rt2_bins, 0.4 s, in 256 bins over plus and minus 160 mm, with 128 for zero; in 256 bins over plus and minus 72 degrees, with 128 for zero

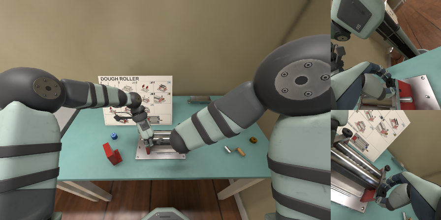R 422 -83 977, -1 -1 -100, 95 -30 -1, 23, tips 13 22 104, 20 58 106, 5 57 105, -8 36 47. L 425 81 978, 1 -1 -100, 84 54 0, 23, tips 12 -21 105, 21 -57 106, 6 -57 105, -8 -37 46. Base. Camera 136 -1 1481, 70 -1 -72, -2 -100 0

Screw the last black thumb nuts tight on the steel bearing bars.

0 128 128 127 129 128 196 172 128 128 128 128 128 128 128 128 128 128 127 131 128 129 127 128 128 196 170 129 128 128 127 128 128 128 128 128 128 130 133 128 128 128
